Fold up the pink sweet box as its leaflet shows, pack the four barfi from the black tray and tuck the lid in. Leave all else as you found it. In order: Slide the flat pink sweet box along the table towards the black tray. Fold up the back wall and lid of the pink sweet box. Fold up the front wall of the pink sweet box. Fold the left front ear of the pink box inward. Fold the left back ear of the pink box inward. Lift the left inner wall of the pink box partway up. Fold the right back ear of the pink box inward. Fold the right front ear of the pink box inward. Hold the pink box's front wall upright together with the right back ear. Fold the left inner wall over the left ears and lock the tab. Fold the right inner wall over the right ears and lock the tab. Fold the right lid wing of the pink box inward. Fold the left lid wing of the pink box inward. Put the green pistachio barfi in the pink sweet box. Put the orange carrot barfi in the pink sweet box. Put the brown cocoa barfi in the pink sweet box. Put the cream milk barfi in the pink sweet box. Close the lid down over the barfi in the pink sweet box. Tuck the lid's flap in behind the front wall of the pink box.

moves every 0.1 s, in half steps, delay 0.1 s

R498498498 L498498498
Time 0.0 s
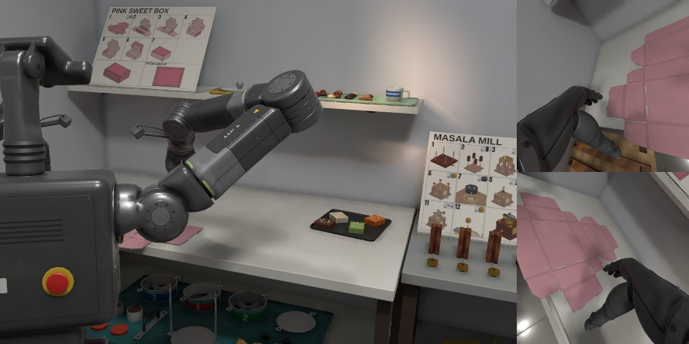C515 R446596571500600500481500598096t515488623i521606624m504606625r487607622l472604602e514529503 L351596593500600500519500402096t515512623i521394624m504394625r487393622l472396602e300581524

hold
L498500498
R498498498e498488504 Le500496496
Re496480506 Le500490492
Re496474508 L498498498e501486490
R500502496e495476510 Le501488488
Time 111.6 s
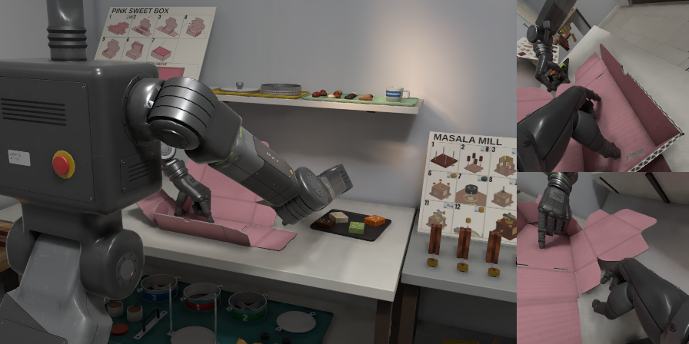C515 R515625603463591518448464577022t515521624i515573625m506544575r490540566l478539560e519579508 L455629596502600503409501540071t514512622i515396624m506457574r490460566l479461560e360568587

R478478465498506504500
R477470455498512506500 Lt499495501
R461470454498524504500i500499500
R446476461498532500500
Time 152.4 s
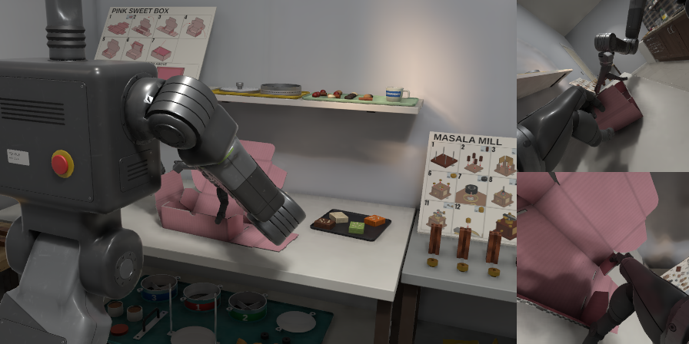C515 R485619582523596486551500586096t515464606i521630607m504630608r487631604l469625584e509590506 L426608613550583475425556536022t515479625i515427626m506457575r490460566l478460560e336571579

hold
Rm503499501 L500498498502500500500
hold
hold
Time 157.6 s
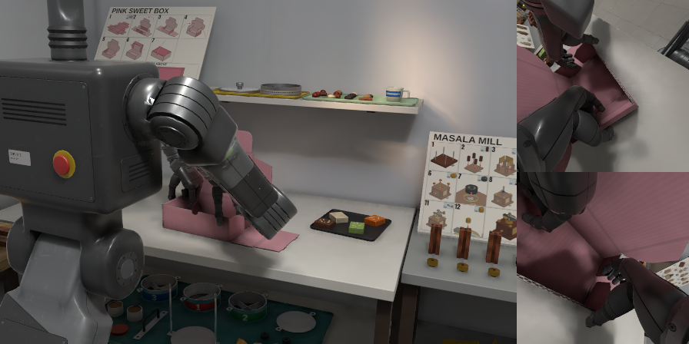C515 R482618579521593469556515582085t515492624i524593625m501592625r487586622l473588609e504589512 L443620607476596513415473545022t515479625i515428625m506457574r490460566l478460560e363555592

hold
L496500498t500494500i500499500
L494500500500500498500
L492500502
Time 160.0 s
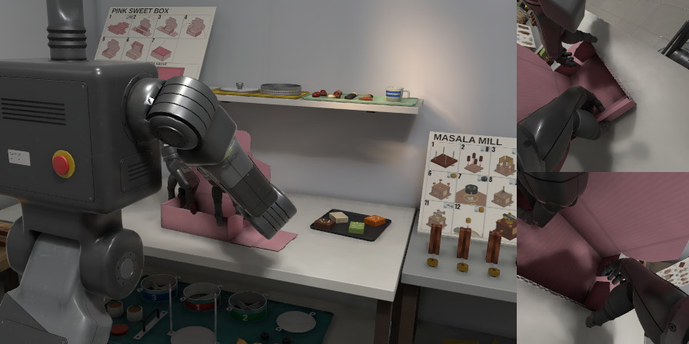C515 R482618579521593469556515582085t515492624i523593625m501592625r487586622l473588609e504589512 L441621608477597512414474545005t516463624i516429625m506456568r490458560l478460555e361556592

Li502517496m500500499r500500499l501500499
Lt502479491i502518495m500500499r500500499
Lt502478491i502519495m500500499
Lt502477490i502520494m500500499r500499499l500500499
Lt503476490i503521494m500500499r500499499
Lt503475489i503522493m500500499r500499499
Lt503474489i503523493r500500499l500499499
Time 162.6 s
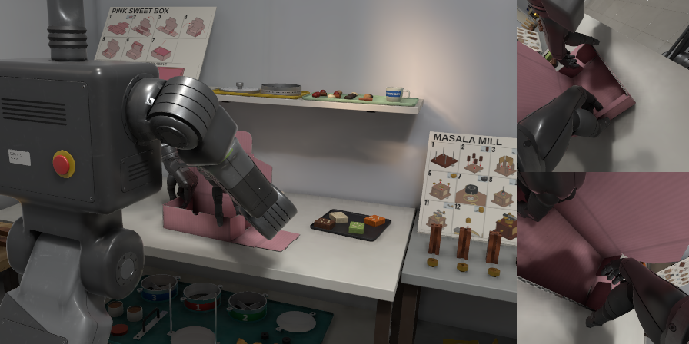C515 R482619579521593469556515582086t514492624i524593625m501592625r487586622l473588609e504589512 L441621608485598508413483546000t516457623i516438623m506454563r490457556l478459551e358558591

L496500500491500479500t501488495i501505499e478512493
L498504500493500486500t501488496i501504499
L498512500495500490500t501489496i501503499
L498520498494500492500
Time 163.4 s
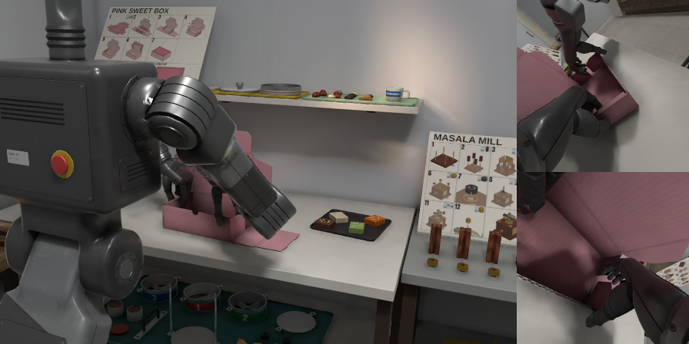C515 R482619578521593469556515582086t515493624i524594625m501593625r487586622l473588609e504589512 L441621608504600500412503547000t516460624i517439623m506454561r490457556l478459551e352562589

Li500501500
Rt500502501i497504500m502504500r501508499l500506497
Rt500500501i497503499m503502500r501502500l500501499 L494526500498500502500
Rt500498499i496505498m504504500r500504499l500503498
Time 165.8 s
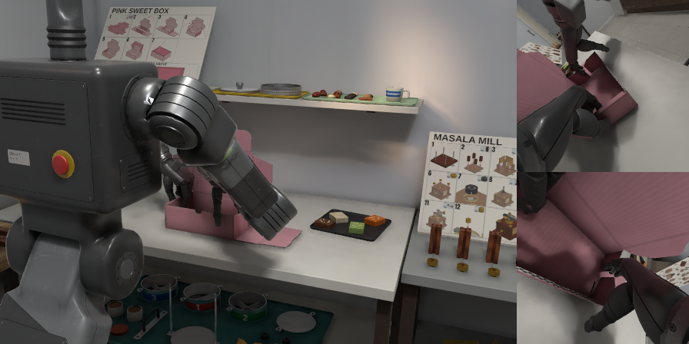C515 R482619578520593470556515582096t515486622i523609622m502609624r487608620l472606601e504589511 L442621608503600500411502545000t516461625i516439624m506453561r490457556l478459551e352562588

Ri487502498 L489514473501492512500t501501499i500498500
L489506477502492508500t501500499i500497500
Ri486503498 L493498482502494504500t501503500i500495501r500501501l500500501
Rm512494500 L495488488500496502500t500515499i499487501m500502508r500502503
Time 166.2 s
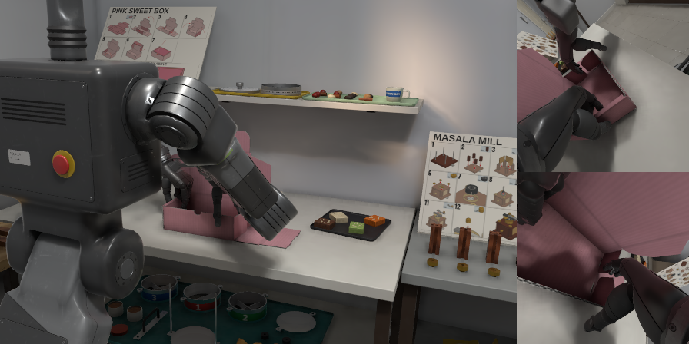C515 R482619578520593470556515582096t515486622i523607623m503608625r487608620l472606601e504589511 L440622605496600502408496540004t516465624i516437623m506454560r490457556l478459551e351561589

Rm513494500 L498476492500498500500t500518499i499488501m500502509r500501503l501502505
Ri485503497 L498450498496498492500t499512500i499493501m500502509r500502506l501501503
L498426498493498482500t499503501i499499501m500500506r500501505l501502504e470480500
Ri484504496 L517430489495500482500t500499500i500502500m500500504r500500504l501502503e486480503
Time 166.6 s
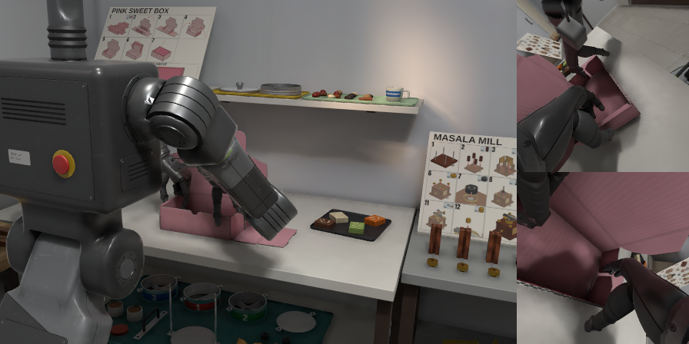C515 R482619578520593470556515582096t515486622i523607624m503608624r487608620l472606601e504589511 L440615604500600500408500538025t515481624i515425625m506456571r490459561l478460555e348559589

L546454475502500492500i500503500r500500502
Rm513494501 L562498467506500502500t500499500r500500502l500500502
Ri483504496 L558540473508500508500
L539570482506500508500r500500502
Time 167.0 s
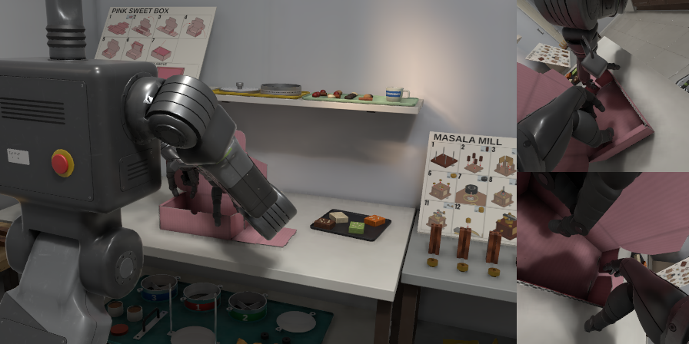C515 R482619578520593470556515582096t515486622i523607623m503608624r487608620l472606601e504589511 L449609600504600501408503538022t515479624i515427625m506456574r490460565l479462558e350557590

Ri482503496 L517580489m500500501l500499501
R498498498498498498500 L500572496
R498498498498496500500 L496558498
R502498494504492506500i481503496 L498540498502500500500
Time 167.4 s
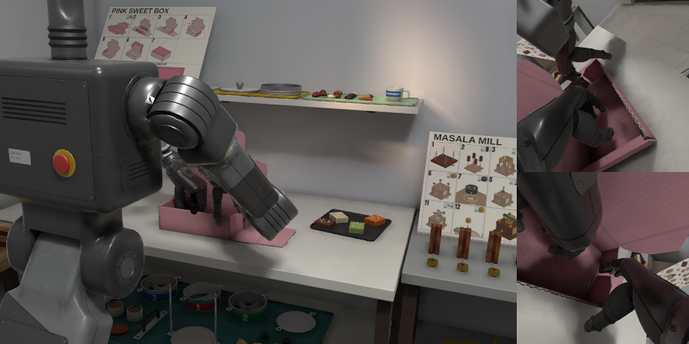C515 R482619578519593470555515582096t515486622i523607623m503609624r487608620l472606601e504589511 L452625598501600503408500538022t515479625i515428625m507456574r490460566l479461559e357563589

R508498492509486517500 L500526498
R515496491513482525500m513492500 L498516498
R515494491515482527500i482504496 L498516500
R510492493513486523500 Li499498501
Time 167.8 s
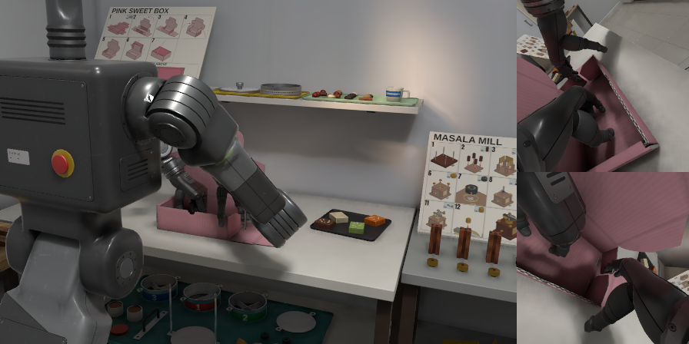C515 R484619577508597478545516588096t515486622i520606623m505609624r487608620l472606601e509590504 L452627598501600504408500538022t515480625i515429625m507456574r490460566l479461559e358565588

R506488496511492519500m511492501
R504476498509496513500 Li499497501
R502462498508500508500i485505495m510492501 Lt500497500i499496501
R500446498i486505496 L494518502
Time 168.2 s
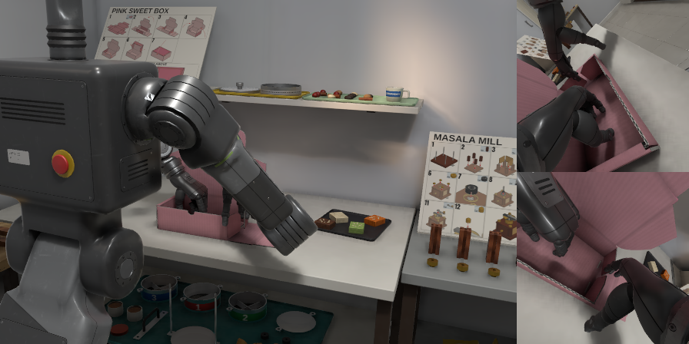C515 R484617576496599484537516591096t515486622i519606624m506608624r487608620l472606601e514591497 L453627598502600504408500539022t515480625i516429625m507456574r490460566l479461559e358566588

R500432500504502500500m509493501 Li499496501
R498422500i487505496 Lt499500500i499494501
R500418498i488505496 Lt500501500
R512434495506498498500i495504498m505497500
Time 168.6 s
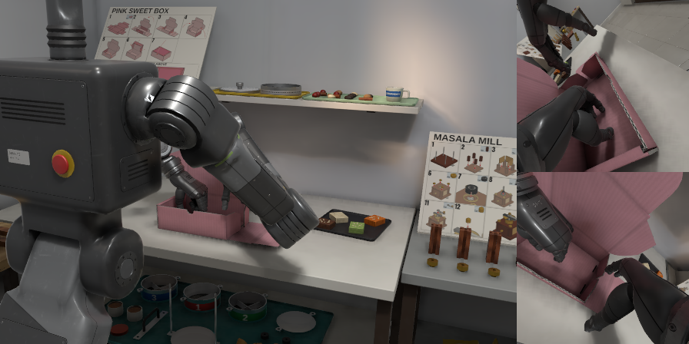C515 R484604576494599486538516591096t515486622i516607623m507606625r487608620l472606601e515588500 L453627598502600503408501538021t515478624i515427626m507456574r490460566l479461559e358566587

R535462492508492496500i503502500m499501500 Lt500501500
R569480488516484495500i505501500m497502499 Li500499500
R595488485522478493500i504500500 Lt500502500
R581492487518482493500i503499500m498502500e555480421
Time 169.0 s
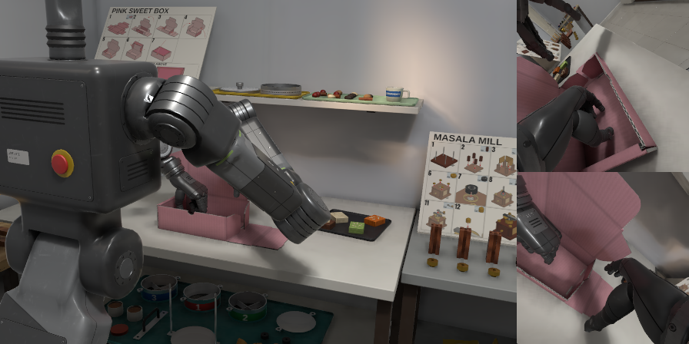C515 R493596575497600494531507595096t515486622i520608623m505607624r487608620l472606601e520585497 L453627598502600504408500538022t515478624i515426625m507456574r490460566l479461559e358566588

R541496492m499501500 Le502498502
R506500500 Lt500499500i500501500
Lt500492499i501506499m500500498r500500498l500500499
Ri499500500m501500500 Lt501487498i502512498m500500497r500500497l501500497
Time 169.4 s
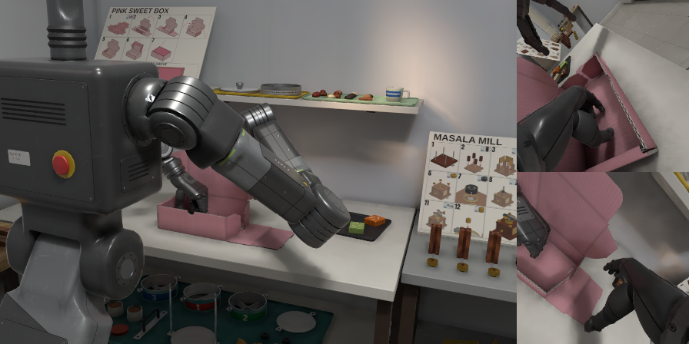C515 R502595573500600500525500597096t515486622i522607623m503608624r487608620l472606601e527582487 L453627598502600504408500538022t515479624i515428625m507456574r490460566l479461559e358565588

Lt501483497i502516497m500500497
Lt500486497i501511498m500500497r500500497l501499497
Rm500497500 Lm500500497r500500497
Ri498500500m499481498r500487502l500496502 Lm500500497l500500498
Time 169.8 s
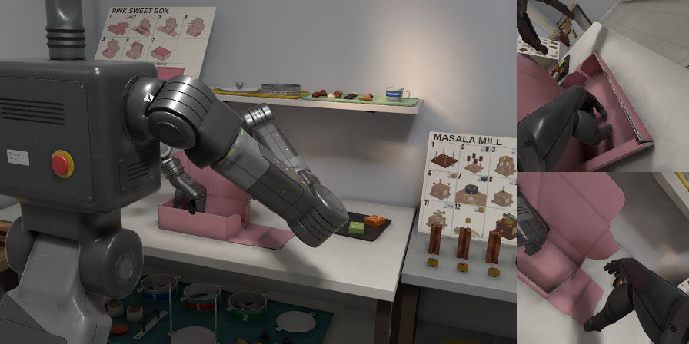C515 R501595574500600500525500597096t515486622i521607623m504608624r487608620l472606601e527582487 L452628599500600504408498538007t515471622i517442622m507456570r491460562l479460556e358564588

Rt500501501i496499501m500453484r500459495l502473508 Lm500500497r499500497l500500498
Ri495498501m502444462r502437469l506442494 Lm500500497l500500498
Rm502460458r503449451l507440465 Lt501499501m500500497r500499497l500499498
Ri498499500m502484472r502477454l505464455 Lm500500497r500499497l500499498
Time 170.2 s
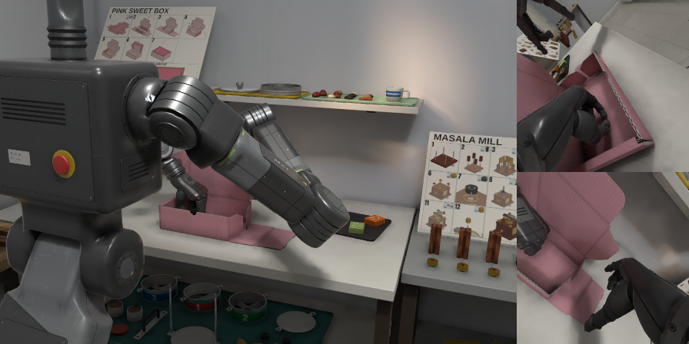C515 R502596574500600500525500597077t515487623i516606624m505552597r488551603l476559603e527582487 L453628598501600504408499538000t516463620i517444621m507456567r490460559l479460553e358565588

Rr501496475l501491468 Lm500500497
Rm500499493l500500489 Lm500499498r500499498l500499498
Rt500502500i500499500l500501495 Lt500503501i500497501
R506506498498498498500t500507502i500494501r500500499 Lt499507502i499494502m500499499r500499499
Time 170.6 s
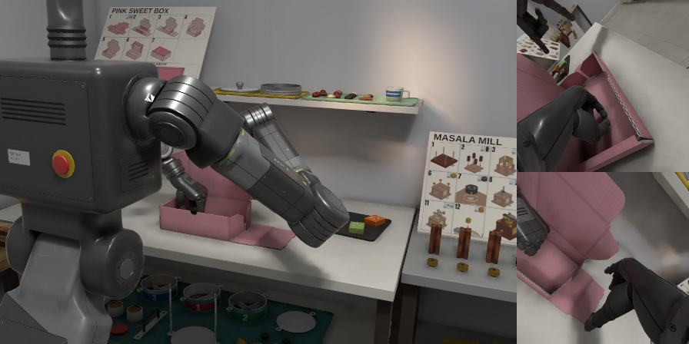C515 R502596574500600500525500597071t515487623i515603625m506544576r490540567l478538563e527582487 L453628598501600504408499538000t516462621i517443622m507455563r490458556l478458551e358565588

R512516495496498498500t500512501i500490500 Lt499510503i499491503r499499500
R519524491494496496500t500515501i500492499 Lt499512503i499489503m500500501l500500501
R519524491494496496500t500512500 Lt499513503i499488503m500501503r500500502l501501502
R519524491494496496500t500511500i500493499 Lt499512503m500501504r500501503l501501503
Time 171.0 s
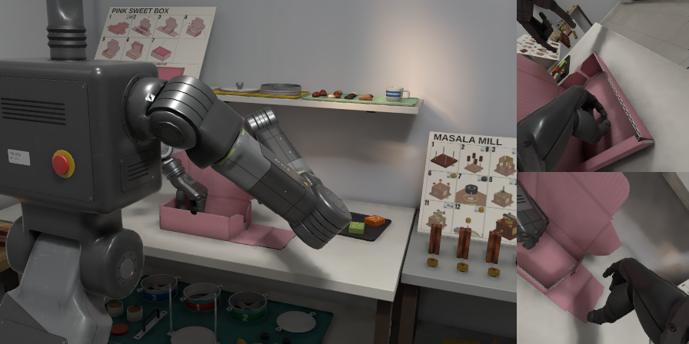C515 R504599572502600497523502597050t515502625i515590626m506544574r490540566l478539560e528582485 L453628598501600504408500538001t516464621i517441622m507455563r490458556l478458551e358565588

R519524491492496496500t500512500i500489500 Lt499511503i498489503m500501504r500501504l501502503
R518524493492496496500t500512500i500487500 Lm500501504r500501504l500501503
R518524493494496496500t500510500i500488500 Lt499510502m500500504l500501503
R518524493494496496500t500507500i500495500 Lr500500503
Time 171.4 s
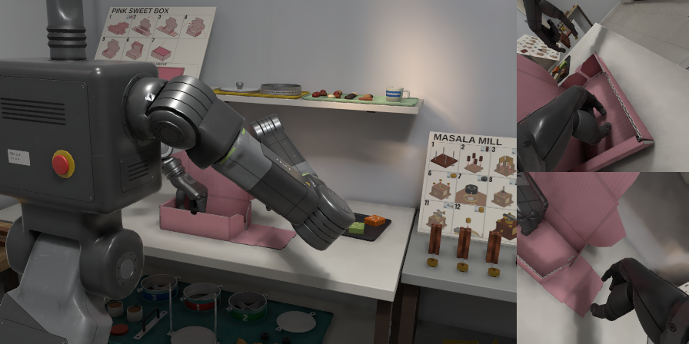C515 R508604571505600492521507598030t515516625i515578625m506544574r490540566l478539560e529581483 L453628598501600504408500538007t515469623i516437624m507457569r490459561l478460555e358565588

R520526493494496494500t500501500i500496500 Li499492501m499500502r500500502l501500502
R518524493494496494500i499500500 Lt500507501m499500502
R519526491492496496500t501508498i501490498m500500499r500500499l500500499 Lr500500501
R519524491492496496500t500502500i500499500m501500500r500501500 Li499493502l500500501
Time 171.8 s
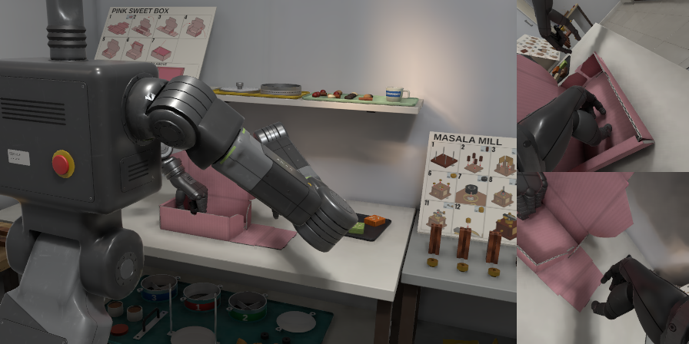C515 R513610569509599488518510598025t515519625i515573625m506544574r490540566l478539560e530581480 L453628598501600504408500538011t515472623i516435624m506456572r490459563l479460557e358565588

R520524493492496496500t500509499i501492499m500500499r500500499 Lm500500501r500501501
R520524493494494496500t499498501i499504501m500500501r500500501l501500500
R518526493494496496500
R518524493494496496500
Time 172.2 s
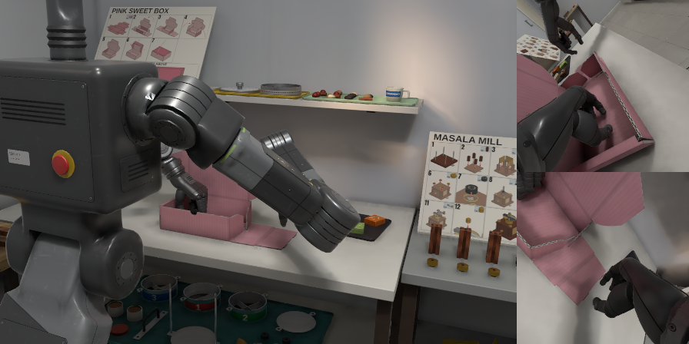C515 R517615567512598484515514598017t515524624i516570625m506543574r490540566l479539559e530581478 L453628598501600504408500538012t515473623i516435624m506456572r490460564l479460558e358565588

R518524493492496496500t500498500
R518524493492496496500
R518524493494496494500
R514516495496496496500
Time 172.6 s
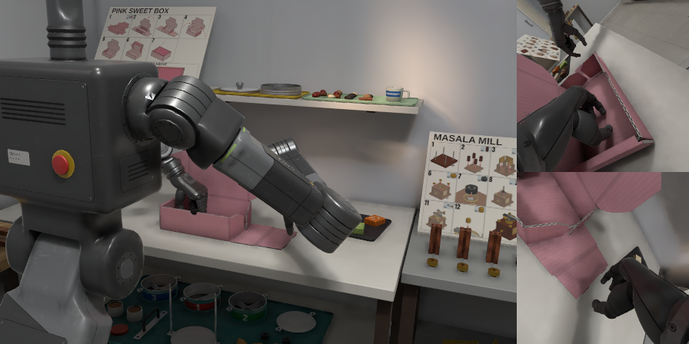C515 R521620565516596479513519597022t515521625i515573625m506543574r490540566l479539559e531580477 L453628598501600504408500538013t515474623i516435624m506456572r490460565l479460558e358565588

hold
hold
hold
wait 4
R489494515510490505500
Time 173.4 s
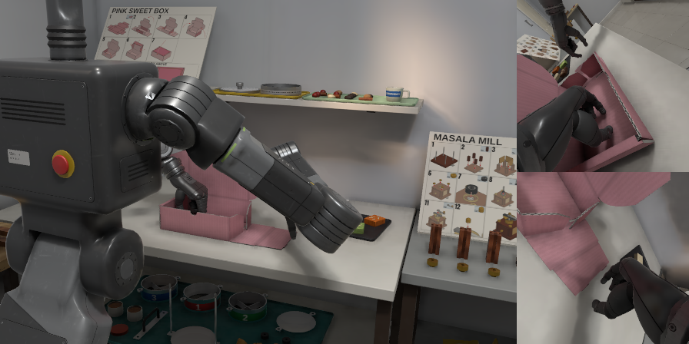C515 R523622564517596478512520597022t515521624i515573625m506543574r490540566l479539559e531580476 L453628598501600504408500538015t515476623i516435624m506456572r490460565l479460558e358565588

R480490531520478509500
R476490537525472511500
R478490535524472509500
R478492533524472509500
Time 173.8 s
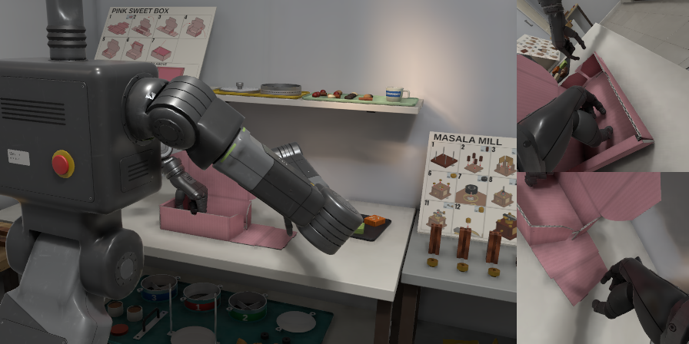C515 R519620570515598491499510600022t515521624i515573625m506543574r490540566l479539559e531580475 L453628598501600504408500538015t515476623i516435624m506456572r490460565l479460558e358565588

R478492533522472509500
R478494529522472509500
R478494527520470507500
R477496525518470505500
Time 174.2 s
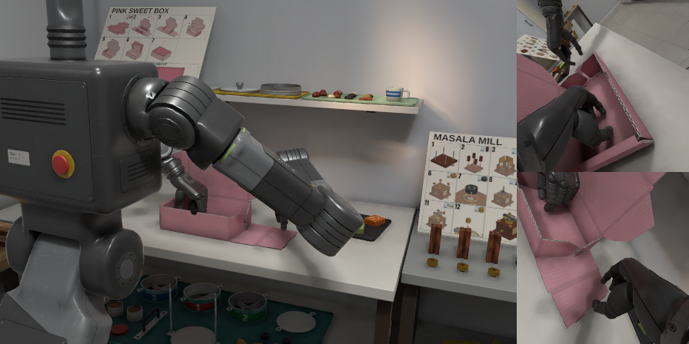C515 R515619577508599508479494598022t515521624i515573625m506543574r490540566l479539559e531580474 L453628598501600504408500538015t515476623i516435624m506456572r490460565l479460558e358565588

R477496525518470505500
R477496521518470505500
R477496519516470503500
R477498517514470503500
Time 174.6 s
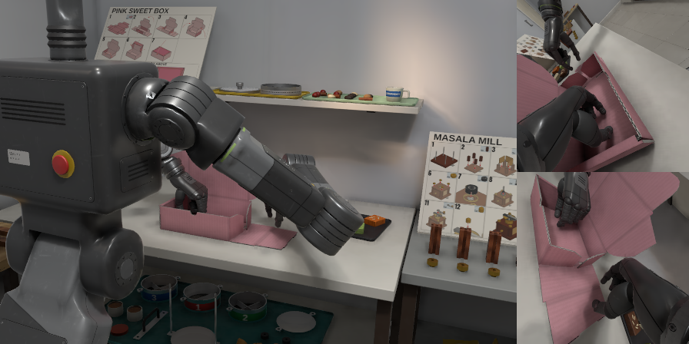C515 R510618582502598522460480589022t515521624i515573625m506543574r490540566l479539559e531580474 L453628598501600504408500538015t515476623i516435624m506456572r490460565l479460558e358565588

R477498517514470501500
R477498515514470501500
R475498513512468501500
R477500509512468497500
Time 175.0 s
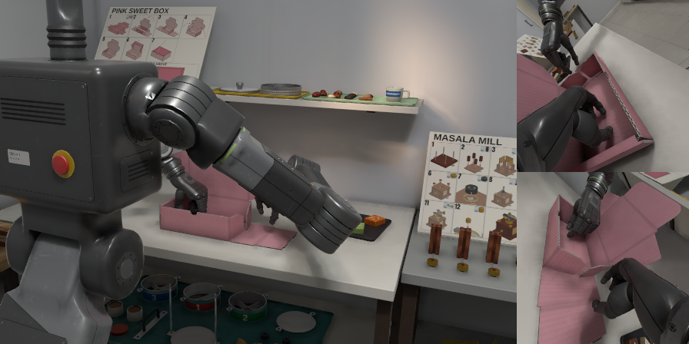C515 R505618586495595531442472576022t515521624i515573625m506543574r490540566l479539559e531581477 L453628598501600504408500538015t515476623i516435624m506456572r490460565l479460558e358565588

R478500507514468495500
R476502503515468491500
R476502501515468487500
R474504505517472483500
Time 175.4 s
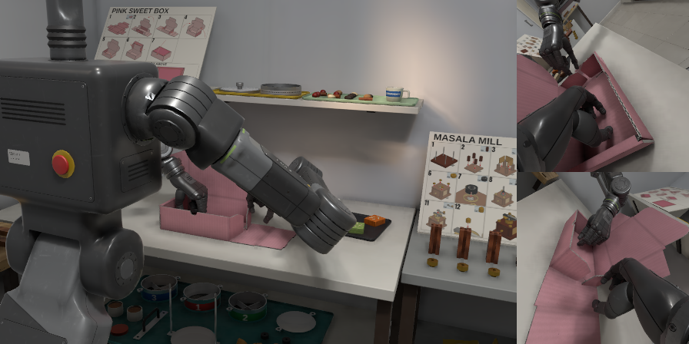C515 R500618587490592539426467558022t515521624i515573625m506543574r490540566l479539559e529582480 L453628598501600504408500538015t515476623i516435624m506456572r490460565l479460558e358565588

R467504510519474481500
R461504518521478479500
R460502526521486479500
R462504530517504483500
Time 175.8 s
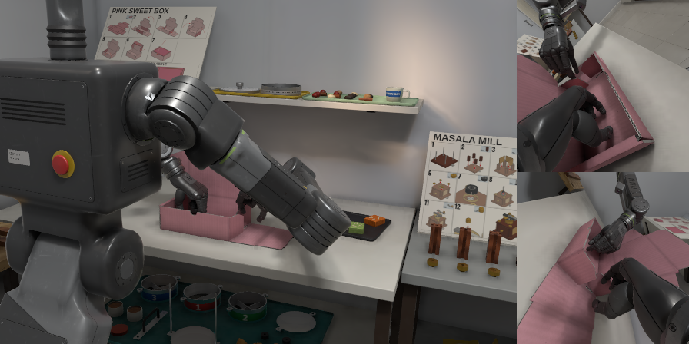C515 R494619589494587549413472539022t515521624i515573625m506543574r490540566l479539559e527584483 L453628598501600504408500538015t515476623i516435624m506456572r490460565l479460558e358565588

R466504530511522487500
R470502526504534492500
R479498523502538498500
R487498515502532502500
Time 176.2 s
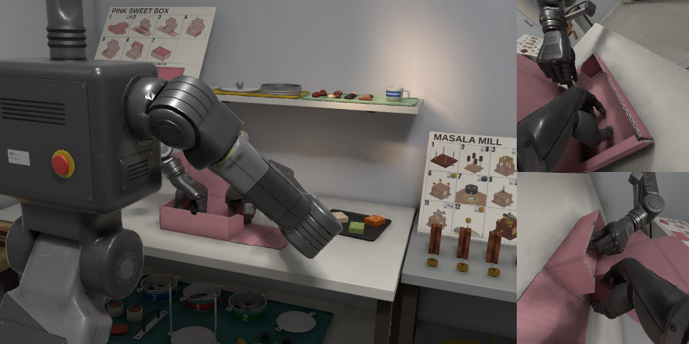C515 R488619595508583555415477547022t515521624i515572625m506543574r490540566l479539559e523587485 L453628598501600504408500538015t515476623i516435624m506456572r490460565l479460558e358565588

R493498510502524502500
hold
R500498502
R502492500500502500500
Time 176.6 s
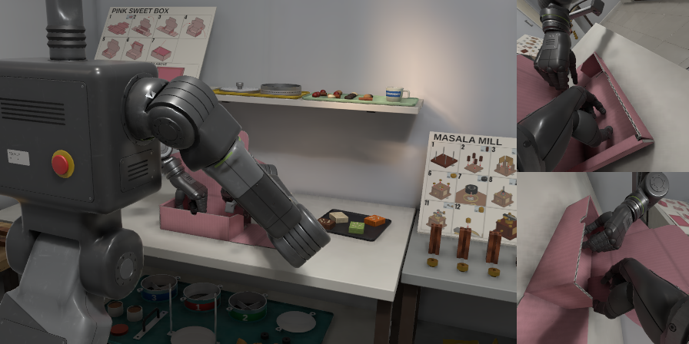C515 R486619598517583554424476561022t515521624i515572625m506543574r490540566l479539559e518592485 L453628598501600504408500538015t515476623i516435624m506456572r490460565l479460558e358565588

R502482496500504502500
R501466490496508504500
R503452484494512506500
R503448482492514508500
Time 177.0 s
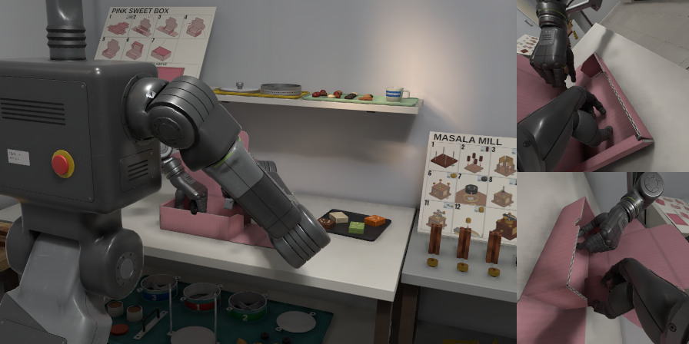C515 R487616596517583553426475563022t515521624i515572625m506543574r490540566l479539559e518592484 L453628598501600504408500538015t515476623i516435624m506456572r490460565l479460558e358565588

R507454478489514509500
R518462471485516511500
R532470462481518513500
R547476451477520517500
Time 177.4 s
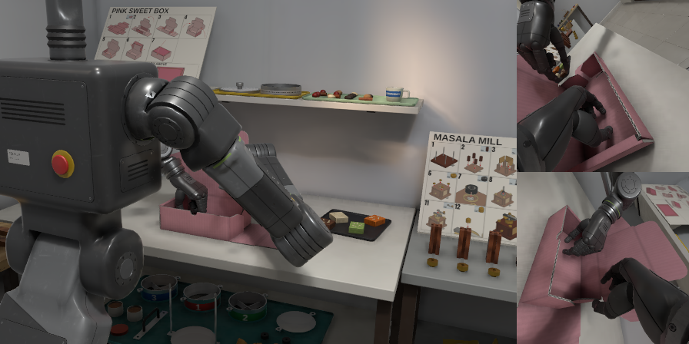C515 R488606592517588545435476572022t515521624i515573625m506543574r490540566l479539559e520591484 L453628598501600504408500538015t515476623i516435624m506456572r490460565l479460558e358565588

R559480443473522518500
R565486444473524516500
R565492452473524515500
R558498459477526515500
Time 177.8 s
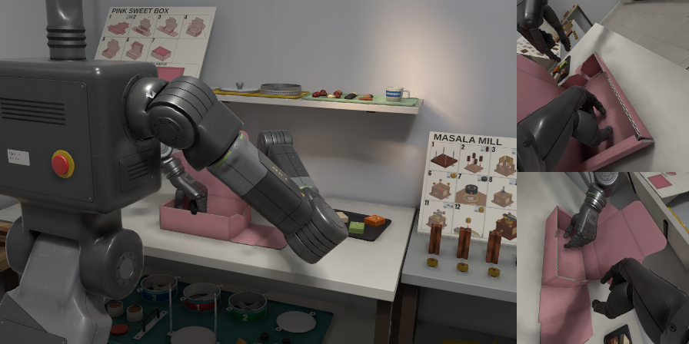C515 R499603580511596527449482584022t515521624i515573625m506543574r490540566l479539559e526586478 L453628598501600504408500538015t515476623i516435624m506456572r490460565l479460558e358565588

R556504467479530515500
R554512469481532513500
R554516471481532511500
R550520475481532509500
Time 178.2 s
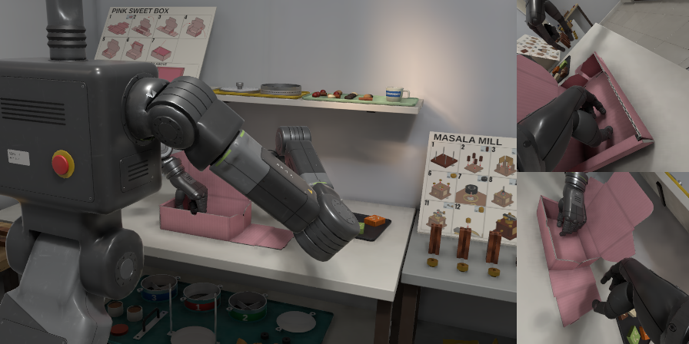C515 R511604571505599510469492595022t515521624i515573625m506543574r490540566l479539559e530582472 L453628598501600504408500538015t515476623i516435624m506456573r490460565l479460558e358565588

R543524480482530507500
R535526486480528503500
R525528489480524497500
R514534495481520489500
